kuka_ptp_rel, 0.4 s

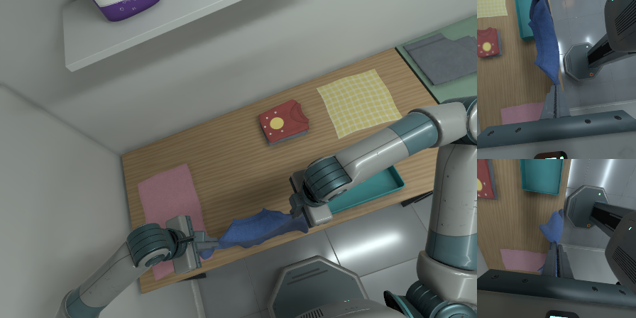R joints 118 29 -78 123 -58 82 10, 390 -19 427, 0 25 -97, -100 1 1, 4. L joints 122 60 -83 128 129 -92 -16, 391 234 427, 0 -26 -97, -100 1 0, 2. Torso joints 718. Base. Camera 261 29 1207, 41 6 -91, -30 -93 -20

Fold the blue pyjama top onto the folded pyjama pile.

R: GRIP(6.5)
L: PTP_REL {A1 -0.02, A2 -0.07, A3 0.00, A4 0.02, A5 -0.02, A6 0.06, A7 0.07}
L: GRIP(0.0)
